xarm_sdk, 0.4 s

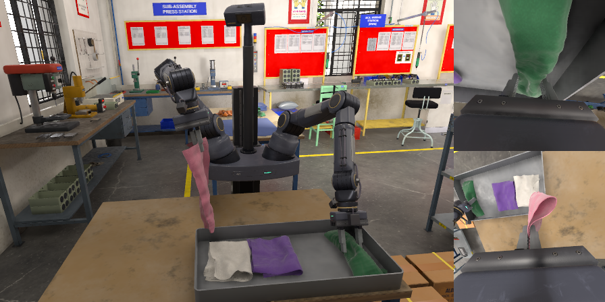R 531 -246 372, 13 20 -97, -6 -98 -21, 3. L 657 242 37, 47 -2 -88, -2 100 -4, 44. Base. Camera 1446 -225 665, -95 7 -32, 8 100 -3
right.set_servo_cartesian([530.9, -245.9, 372.3, -167.9, -6.3, -5.0])
right.set_gripper_position(20)
left.set_servo_cartesian([656.6, 242.4, 37.2, -177.5, 28.0, -177.7])
left.set_gripper_position(343)
base.move(0.0, 0.0, 0.0)

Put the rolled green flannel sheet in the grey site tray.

right.set_servo_cartesian([530.9, -246.1, 372.4, -168.0, -6.3, -5.0])
right.set_gripper_position(7)
left.set_servo_cartesian([655.6, 247.1, 35.8, -179.2, 28.0, -178.5])
left.set_gripper_position(269)
